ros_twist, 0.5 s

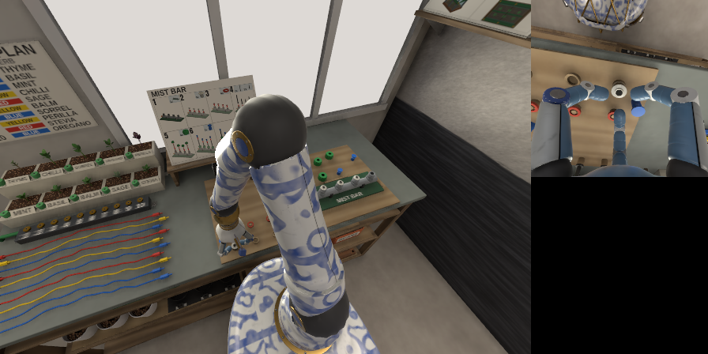R 343 125 805, 0 1 -100, 35 94 1, 34, tips 0 -25 133, 22 12 133, -21 13 133. Base. Camera 14 125 1515, 62 -22 -75, -34 -94 0

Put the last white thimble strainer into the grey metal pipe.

twist: {linear: {x: 0.000, y: 0.001, z: -0.036}, angular: {x: 0.00, y: 0.00, z: 0.00}}
gripper: {position: 0.019}
thumb: {thumb_x: 0.000, thumb_y: 0.010, thumb_z: 0.000}
index: {index_x: -0.018, index_y: -0.009, index_z: 0.000}
middle: {middle_x: 0.014, middle_y: -0.009, middle_z: 0.000}
cmd_vel: {linear: {x: 0.000, y: 0.000}, angular: {z: 0.000}}
